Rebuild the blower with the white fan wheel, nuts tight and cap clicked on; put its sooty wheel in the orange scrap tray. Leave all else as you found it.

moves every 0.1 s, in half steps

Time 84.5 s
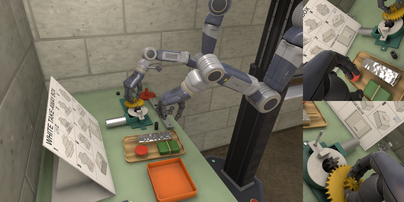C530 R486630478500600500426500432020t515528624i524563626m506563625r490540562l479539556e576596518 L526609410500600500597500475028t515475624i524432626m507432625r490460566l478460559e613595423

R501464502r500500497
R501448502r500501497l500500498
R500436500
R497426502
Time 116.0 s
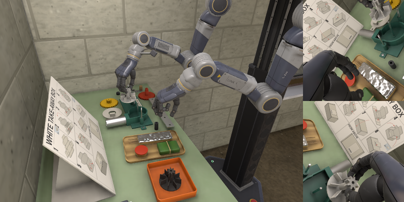C530 R482610466501600501434501425020t515529623i524565625m506565625r490543556l478541551e560593515 L522611419500600500599500486028t515474625i524431626m506431625r490460566l479461560e615595423

R562504486502518499500
R543504490502512499500
R522502496
hold
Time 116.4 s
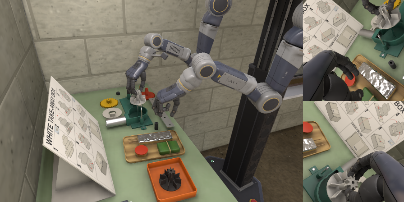C530 R492611464502600501427502432020t515529623i524565625m506565625r490543556l478541551e569596514 L522611418500600500599500486028t515474625i524431626m506431625r490460566l479461560e615595423

R503498500
hold
hold
R501502502498500504500
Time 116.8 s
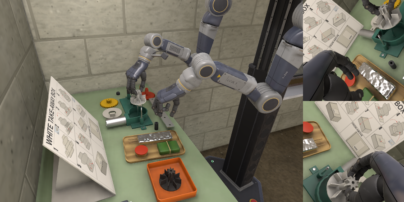C530 R492611464502600501427502432020t515529623i524565625m506565625r490543556l478541551e569596514 L522611418500600500599500486028t515474625i524431626m506431625r490460566l479461560e615595423

R501508502496500508500
R502514503
R501518502500500503500t502512497
hold
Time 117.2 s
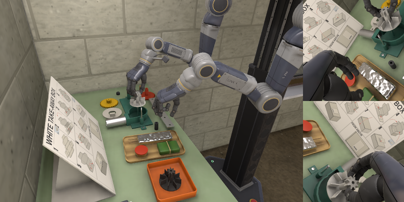C530 R492615464498600499427498432020t515529624i524565625m506565625r490543556l478541551e573596514 L522611418500600500599500486028t515474625i524431626m506431625r490460566l479461560e615595423

hold
hold
R503516500
R503536500
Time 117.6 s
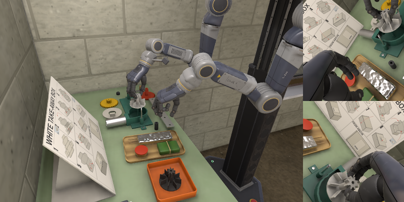C530 R492617464498600500427498432020t515529624i524565625m506565625r490543556l478541551e574597514 L522611418500600500599500486028t515474625i524431626m506431625r490460566l479461560e615595423

R503550500
R503554500
R503556500
R503550500
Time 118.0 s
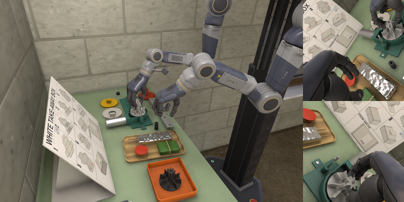C530 R492629464498600500427499432020t515529624i524565625m506565625r490543556l478541551e578597513 L522611418500600500599500486028t515474625i524431626m506431625r490460566l479461560e615595423

R503536500
R503520500t501509498i499495499m500496499
R503510500t500503500i500498500m500499500
Rt500499500i500501500m500501500
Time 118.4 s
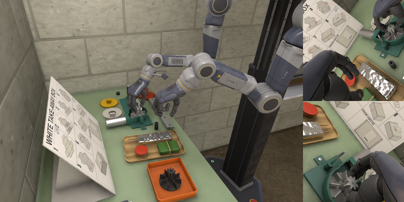C530 R492634464498600500427498432022t515529624i524566625m507565625r490543556l478541551e580597513 L522611418500600500599500486028t515474625i524431626m506431625r490460566l479461560e615595423

Rt500498500i500502500m500502500
Rt500497500i500503500m500503500
R502500499t500496500i500504500m500504500
Rt500495500i500505500m500505500r500498504l500500503
Rt500495500m500504500r500499504l500499503
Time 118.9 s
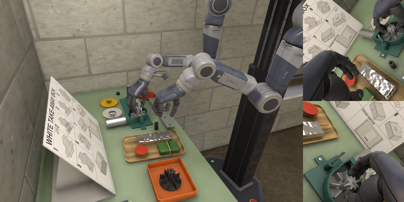C530 R492634464498600500427498432031t515524624i524570625m507570625r490543556l478541551e580597513 L522611418500600500599500486028t515474625i524431626m506431625r490460566l479461560e615595423

R503498500r500498507l501498506
R503494500
R503480500r500500504l500500503
R501462502r500500502l500500502
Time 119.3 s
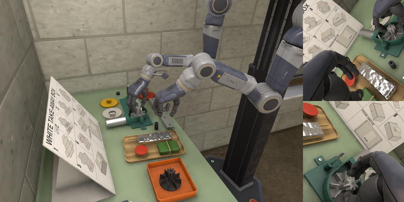C530 R492632464498600500427498432036t515521624i524572625m507572625r490541563l479540557e580597513 L522611418500600500599500486028t515474625i524431626m506431625r490460566l479461560e615595423

R501448502r500500502l500500502
R494442499500502500500
R464452499500510500500r500500502
R431472502500518500500
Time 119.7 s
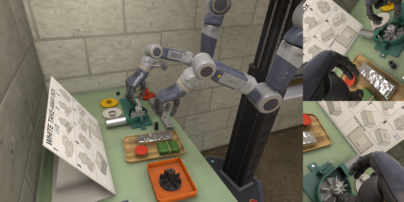C530 R488621464498600500425498434036t515521624i524572625m507572625r490541565l478539559e573597514 L523611418500600500599500486028t515474625i524431626m506431625r490460566l479461560e615595423

R411506502500522497500
R407536500500524497500
R413558501500524500500r500499500
R424564503500520500500e449482499
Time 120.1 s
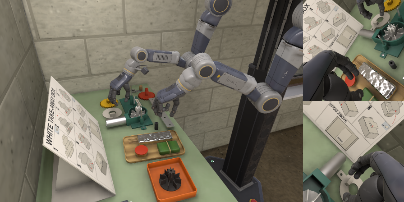C530 R469628465500600500415500448036t515521624i524572625m507572625r490541566l478540559e558593513 L522611418500600500599500486028t515474625i524431626m506431625r490460566l479461560e615595423

R444556502500516500500
R462542504500510503500
R483524501500504503500
hold
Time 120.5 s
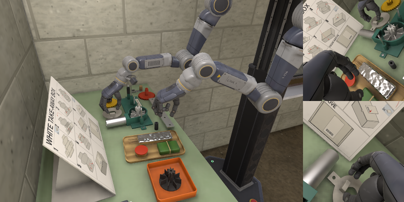C530 R459637465500600500411500455036t515521624i524572625m507572625r490540566l478540559e552591512 L522611419500600500599500486028t515474625i524431626m506431625r490460566l479461560e615595423

hold
hold
R502506499500502500500
R500516497500504500500
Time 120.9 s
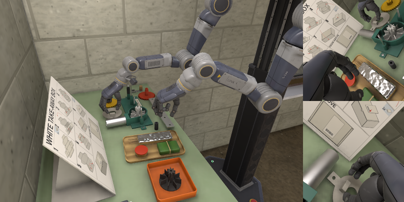C530 R459638465500600500411500455036t515521624i524572625m507572625r490540566l478540559e552591512 L522611419500600500599500486028t515474625i524431626m506431625r490460566l479461560e615595423

R500522497
R503524498500502500500t500503500i500497500m500495500
R503520498t500511500i500489500m500488500
R502514499i500489500
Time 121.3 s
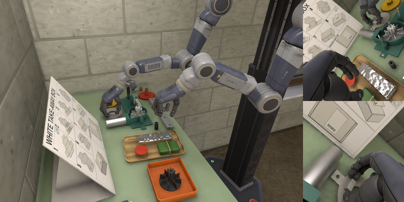C530 R459643464500600500410500457029t515524624i524569625m507568626r490540566l478540559e552591511 L522611418500600500599500486028t515474625i524431626m506431625r490460566l479461560e615595423

R501508502t500509500i500495500m500494499
R503502500t500499500
Rt501507498i499498499m499494498r500501499
Rt501515495i499493498m499490496r500500497l500500497
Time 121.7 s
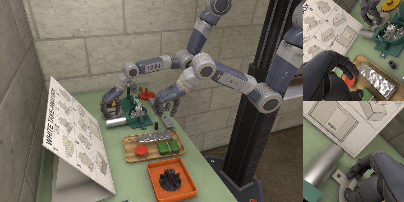C530 R459644465500600500410500457021t515527625i524563625m507564626r490540566l478540559e552591511 L522611418500600500599500486028t515474625i524431626m506431625r490460566l479461560e615595423

Rt502522493i499491497m499489496l501500497
Rr500500497
R503498500m500487495r500500497l501501498
R503488500t499519494m500486495r500500497l501501498
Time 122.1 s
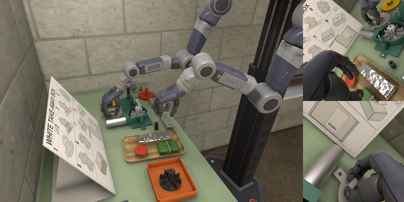C530 R459644464500600500410500457015t517531624i523556623m506564626r490540562l479540556e552591511 L522611418500600500599500486028t515474625i524431626m506431625r490460566l479461560e615595423

R501474502r500500497l500500498
R500458500m499485494r500500497l500500498
R502448499
R503446500t498517494r500501497l500501498
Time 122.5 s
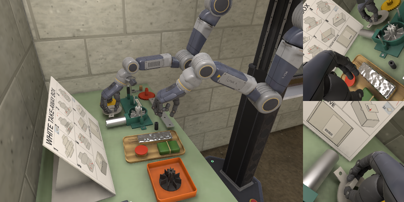C530 R459636465500600500410500457014t517531624i523556623m506565626r490540559l479540553e552591512 L522611419500600500599500486028t515474625i524431626m506431625r490460566l479461560e615595423

R504446499
R524442495501496502500
R546440488502494503500i500498500m500484493r499501499l500501499
R566442485504490502500
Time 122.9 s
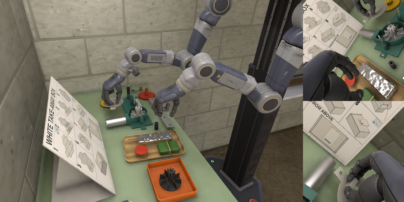C530 R464624464499600501411499455014t517531624i523556623m506565626r490541557l478541552e554591512 L522611419500600500599500486028t515474625i524431626m506431625r490460566l479461560e615595423

R577448482506488501500
R584460481506488501500t497517494i499499500r500502499l500500499
R590472479504488502500
R590488479504488502500
